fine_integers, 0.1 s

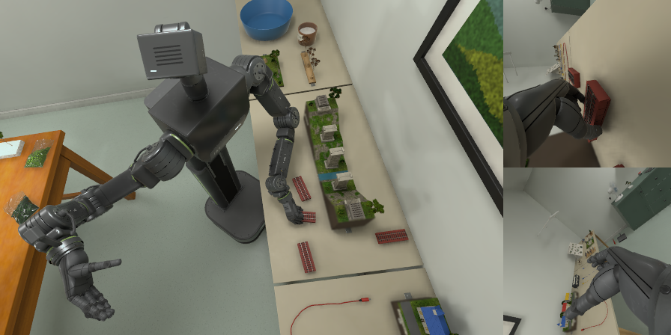R 264 -491 597, 88 47 -10, 44 -87 -22, 81, tips 13 -10 103, 18 89 104, 3 90 105, -11 90 102, -24 88 86. L 452 0 15, 61 36 -71, -51 86 0, 28, tips 13 -11 105, 12 -65 106, 6 -37 62, -8 -34 56, -18 -33 50. Base. Camera 530 -290 1115, -33 29 -90, 80 59 -10
26361,-49144,59739,-20187,-2702,-17174,8060,1253,-1035,10329,1775,8898,10427,330,8962,10528,-1055,8990,10218,-2362,8785,8575,45210,-6,1521,-6203,22875,2635,2756,1269,-1083,10459,1239,-6516,10555,556,-3682,6240,-821,-3360,5566,-1788,-3268,4980,0,0,0

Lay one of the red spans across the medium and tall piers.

26367,-49125,59744,-20189,-2713,-17184,8060,1252,-1034,10330,1776,8898,10428,330,8961,10529,-1056,8989,10218,-2363,8785,8576,45220,3,1526,-6201,22877,2643,1153,1269,-1663,10413,1283,-5838,10461,556,-3682,6144,-826,-3367,5520,-1745,-3272,4905,2,4,-2
